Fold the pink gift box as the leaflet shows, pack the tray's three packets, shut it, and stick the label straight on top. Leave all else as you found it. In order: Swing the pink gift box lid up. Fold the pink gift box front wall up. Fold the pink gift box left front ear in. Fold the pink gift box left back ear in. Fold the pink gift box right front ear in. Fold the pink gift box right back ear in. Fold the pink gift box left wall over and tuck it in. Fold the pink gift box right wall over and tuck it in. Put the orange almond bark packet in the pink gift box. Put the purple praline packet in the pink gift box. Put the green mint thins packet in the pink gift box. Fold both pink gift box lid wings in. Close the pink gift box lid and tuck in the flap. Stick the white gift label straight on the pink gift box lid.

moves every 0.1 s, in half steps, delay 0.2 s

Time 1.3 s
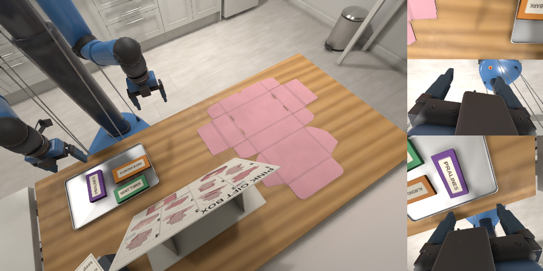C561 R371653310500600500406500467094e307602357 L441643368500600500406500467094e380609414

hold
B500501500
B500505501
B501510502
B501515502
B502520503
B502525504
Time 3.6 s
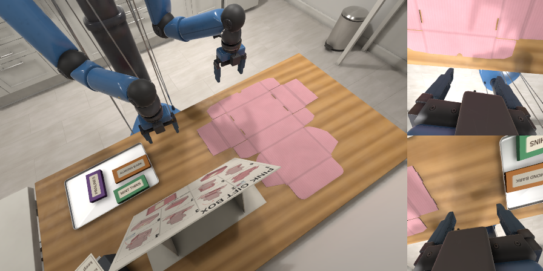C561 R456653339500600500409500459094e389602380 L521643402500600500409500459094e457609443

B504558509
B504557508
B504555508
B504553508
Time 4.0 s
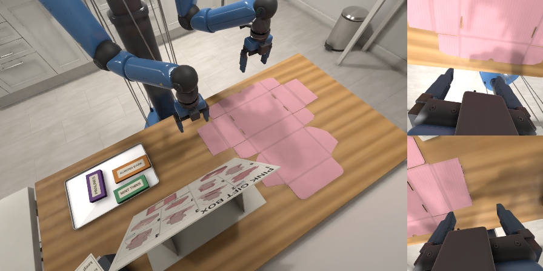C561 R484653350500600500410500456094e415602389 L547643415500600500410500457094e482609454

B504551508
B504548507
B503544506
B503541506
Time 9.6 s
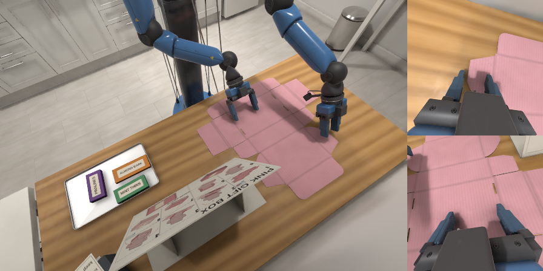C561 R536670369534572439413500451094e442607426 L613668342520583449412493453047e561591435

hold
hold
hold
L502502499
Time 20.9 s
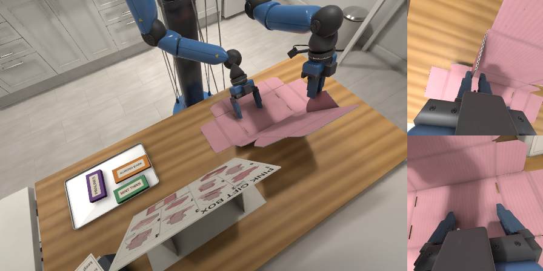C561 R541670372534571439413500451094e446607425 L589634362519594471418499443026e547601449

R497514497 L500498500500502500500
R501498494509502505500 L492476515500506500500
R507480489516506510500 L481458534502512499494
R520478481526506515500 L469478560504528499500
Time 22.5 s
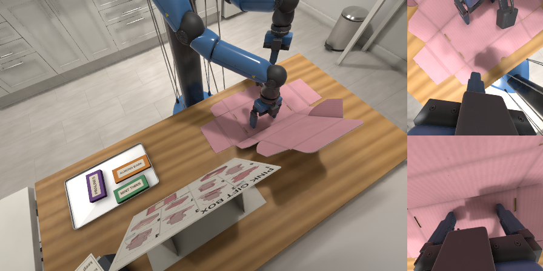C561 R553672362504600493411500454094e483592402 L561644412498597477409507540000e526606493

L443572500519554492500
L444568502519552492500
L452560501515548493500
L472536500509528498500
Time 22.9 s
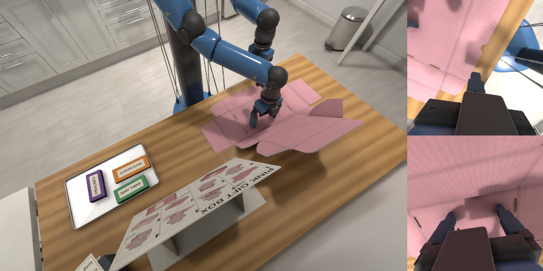C561 R553672362503600495411500454094e484591402 L549658415497599490431505572000e529605497

L493512498503508500500
hold
hold
hold
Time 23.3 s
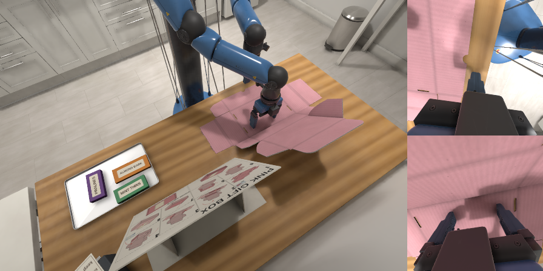C561 R553672362503600495411500454094e484591402 L541669416500600500454500589000e531606495

hold
L500500497
L499498498
hold
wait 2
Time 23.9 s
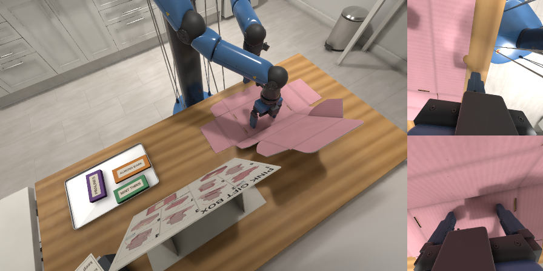C561 R553672362503600495411500454094e484591402 L541668416500600500454500589000e531606495

L502510493
L502520490500498500500
L502524490
L502522490500498500500
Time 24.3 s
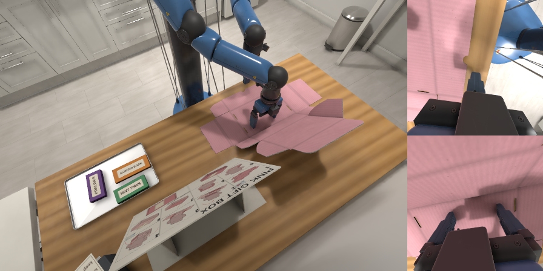C561 R553672362503600495411500454094e484591402 L541670415500600500454500589000e532606495

L504516486
L508506485
L508502485
L507502486
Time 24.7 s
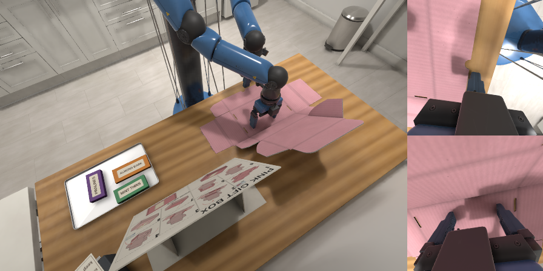C561 R553672362503600495411500454094e484591402 L541673413500600500453500588000e532606493

hold
L505500491
L505496491
L505492491
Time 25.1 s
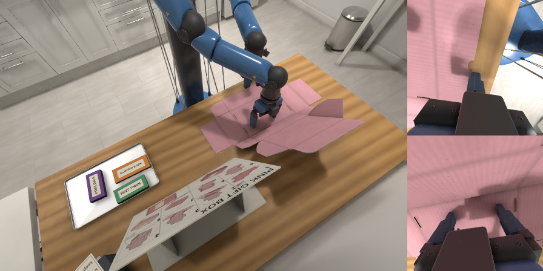C561 R553672362503600494411500454094e484591402 L542673412500600500453500588000e532606491

L507486489
L507480486
L507474484487500500500
L507472481474500503500
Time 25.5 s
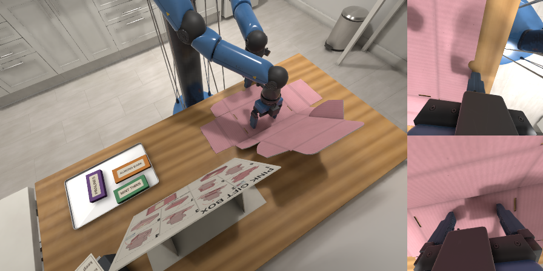C561 R553672361503600494411500455094e484591402 L542671412500600501453499588000e532606490

L509472480460502505500
L509470474450504505500
L512468467448508507500
L515468459449510511500
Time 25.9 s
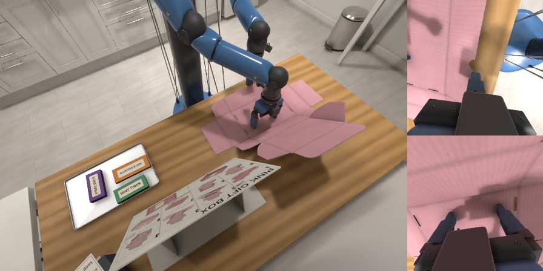C561 R553672361503600494411500455094e485591401 L543666410497598480453516587000e530605497

L524472457457512517500
L532474460468514521500
L538482458480510519500
L538492455489506515500
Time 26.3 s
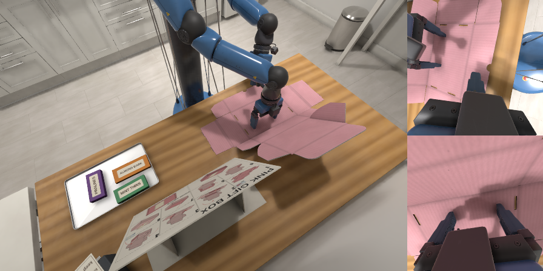C561 R553672361503600494411500454094e484591402 L547660402483585449457540581000e522603504

L535506455495504507500
L532514458
L521510475
L506502492500500500500
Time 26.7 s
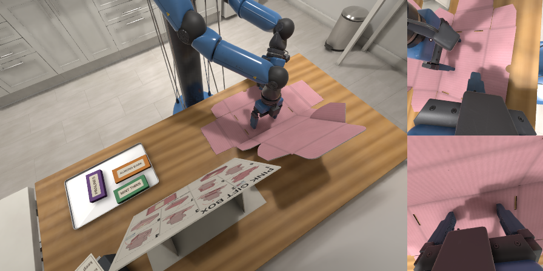C561 R553672361503600494411500454094e484591401 L555659392474578444457542580000e525606492

hold
hold
hold
hold
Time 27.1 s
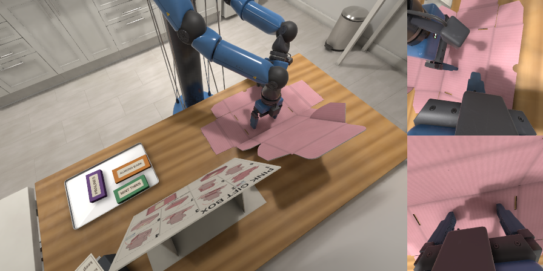C561 R553672361503600494411500454094e485591401 L557660390474578444457543580000e527606488

L480514529522496492500
L457526561546492483500
L447528578555490478500
L447528580557490478500
L449526579556490480500
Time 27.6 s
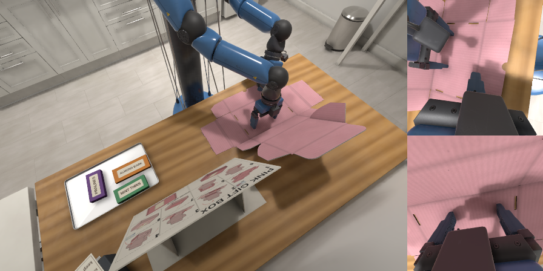C561 R553672361503600494411500454094e484591402 L552663397480588457457531585000e526606493

L457520570549490480500
L475512542531494487500
hold
hold
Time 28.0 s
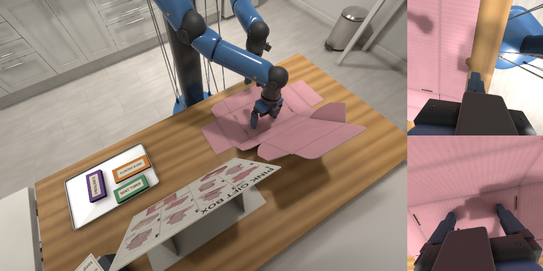C561 R553672361503600494411500454094e484591401 L541668414499600495453504588000e531605496

hold
L506512492501502502500
L513522484
L516524479500502500500
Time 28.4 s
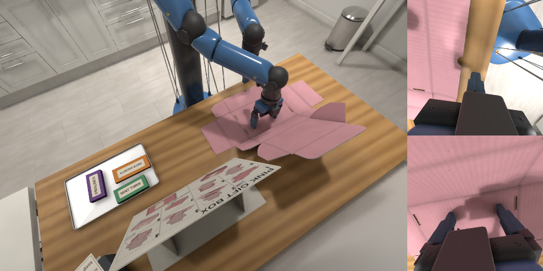C561 R553672361503600494411500454094e484591402 L540668416501600500452501588000e532606495

L516522479500504500500
L513514481
L508504485
L507504486
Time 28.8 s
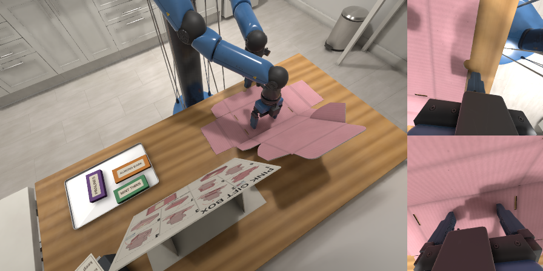C561 R553672361503600494411500454094e484591401 L543673412500600500454500589000e532606491

L507502486
hold
L505500488
L505498488
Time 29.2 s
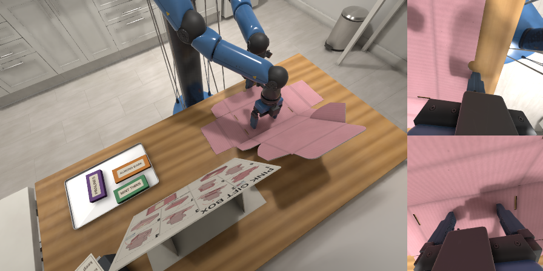C561 R553672361503600494411500454094e485591401 L544673411500600501455499589000e532607488

L505494488
L507486486
L507478484494500499500
L507474481486500502500
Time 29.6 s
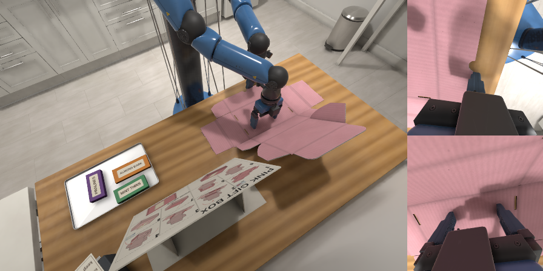C561 R553672361503600494411500454094e484591402 L544673410500600501454499589000e532607488

L509472480474500503500
L509472477461502504500
L509472474451504504500
L512470467447506508500
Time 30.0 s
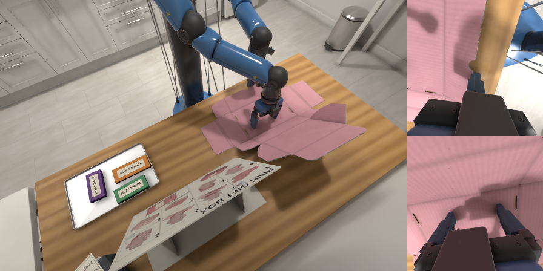C561 R553672361503600493411500454094e484591401 L545668409498600492455506589000e531606491

L515470459448510512500
L524470454459512519500
L534472453470512523500
L540480451480510519500
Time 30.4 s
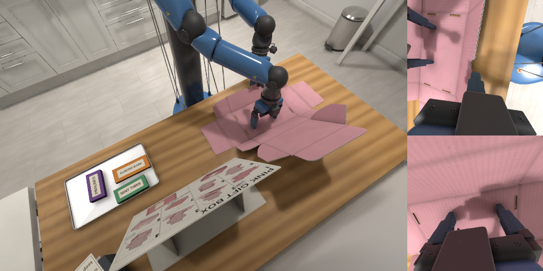C561 R553672361504600493411500454094e484591401 L547662403490590458458534584000e525604502

L542490450487506513500
L540504451492504506500
L538512455
L525510471
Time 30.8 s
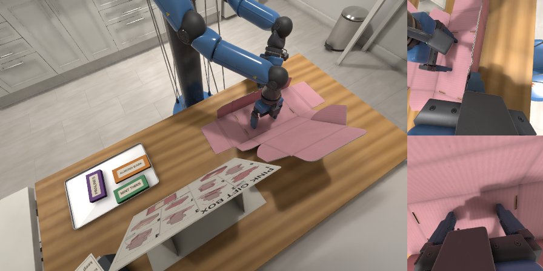C561 R553672361503600494411500455094e485591401 L553658394473579446458541581000e525606492

hold
hold
hold
L508510488
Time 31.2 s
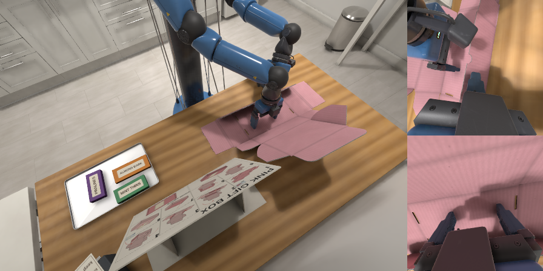C561 R553672361503600494411500455094e485591401 L558660388472578445459542581000e529607485

L516520479
L516524476500502500500
L516522479
L513516484
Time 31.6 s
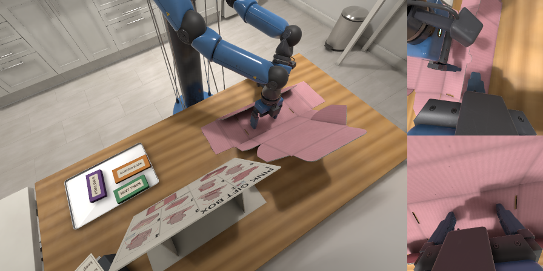C561 R553672361503600493411500455094e485591401 L559662386472578444459542581000e530607483

L506510492502500499500
R494518505501500502500 L493494514
L480480535504500499500
L468484550506500501500
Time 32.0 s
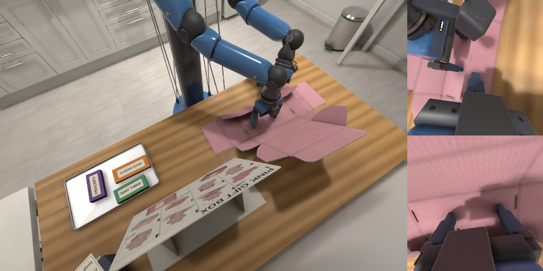C561 R553672361504600493411500454094e485591401 L560663384471578445460542581000e532607480

L461496553506498501500
L461510550512494493500
L474520547514490486500
L517520543514482491500
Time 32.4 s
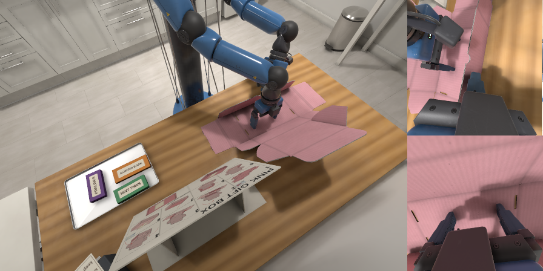C561 R553672361503600494411500454094e484591402 L555660394471580447459540582000e526606490

L562518540511474501500
L582516539511470507500
L583516537511470507500
L580516537512470505500
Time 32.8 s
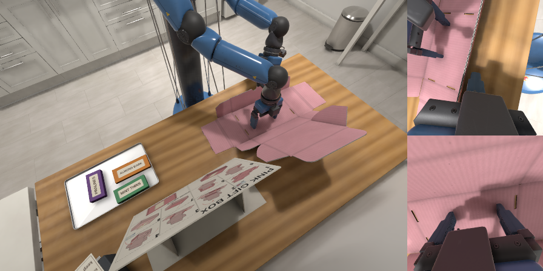C561 R553672361503600494411500454094e484591402 L558664404483586452450534580000e521605496

L581516534512470505500
L574508514510468509500
L562502493507466512500
L543492464507462515500
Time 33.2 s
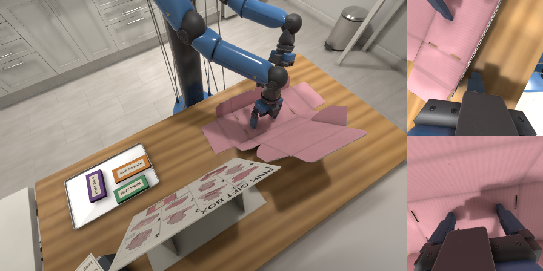C561 R553672361503600494411500454094e484591402 L575667412489589456432525569000e522606489

L525486445507460518500
L507484440505458519500
L495486441504456520500
L479490447502454522500
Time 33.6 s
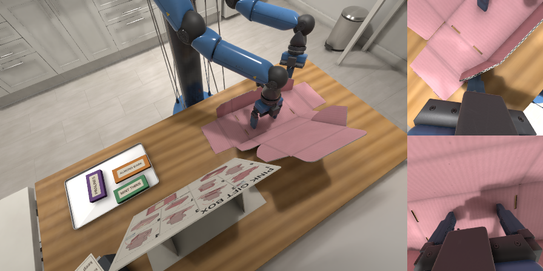C561 R553672361503600494411500454094e484591402 L585666406491590458413513547000e530607482

L464494454504454523500
L457498461505454522500
L452504470504456520500
L449512483504458520500
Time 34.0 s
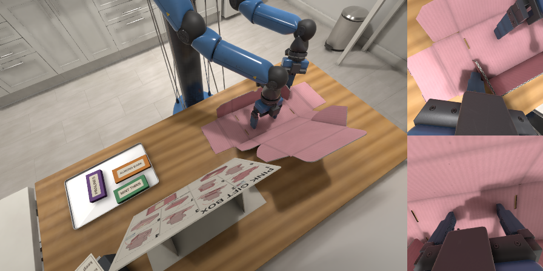C561 R553672361503600494411500454094e484591402 L580664394491590458401497515000e534607479

L451516494504460520500
L453516506502474514500
L459516513499488506500
L475510510
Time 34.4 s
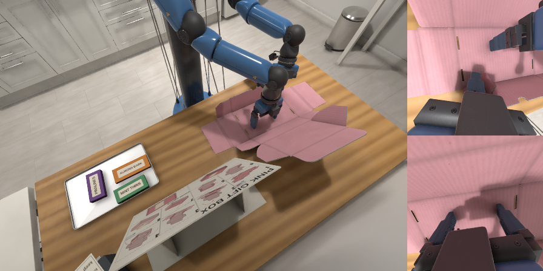C561 R553672361503600494411500454094e484591402 L570666390491590458403482482000e532607481

L497502503
L529494491500510497500
L557484484498522491500
L565482493497534484500
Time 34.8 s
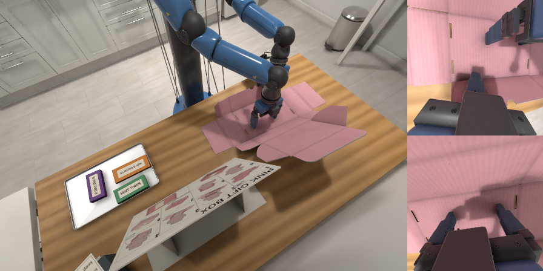C561 R553672361503600494411500454094e484591402 L564667392491590457405480477000e529607486

L563488507497538481500
L569492508493524485500
L574492498485504492500
L571494485482480500500
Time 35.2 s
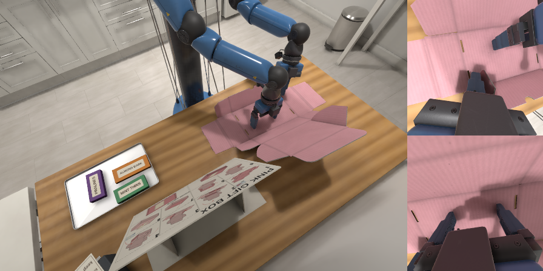C561 R553672361503600494411500454094e484591402 L577664391491590458401490499000e533607479

L568496472480462507500
L567498468478454508500
L569498464476454509500
L572502453473462505500
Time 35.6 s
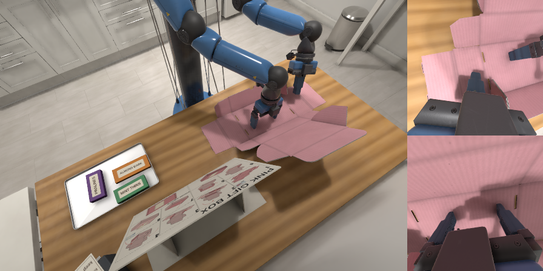C561 R553672361503600494411500454094e484591402 L592663389497584445401490489000e537607476

L574510441473472499500
L561520436478484495500
L544526440485494494500
L522518464
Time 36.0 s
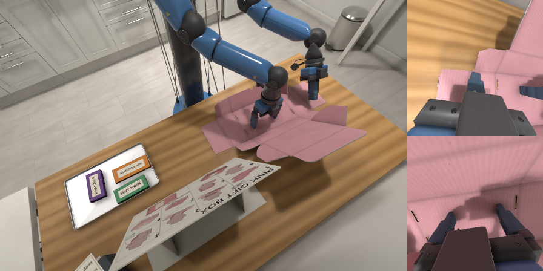C561 R553672361503600494411500454094e484591402 L608663379512572431408482465000e543606471

L505506488499500498500
hold
hold
hold
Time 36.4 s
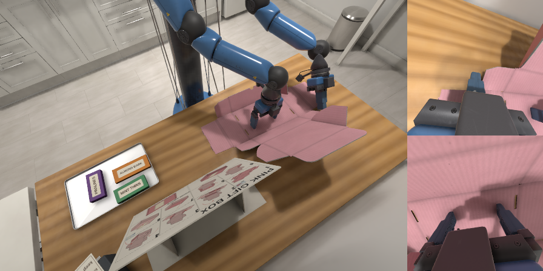C561 R553672361503600494411500454094e484591402 L614667370515567427409481464000e549605465

hold
L500504497
L499504498
hold
hold
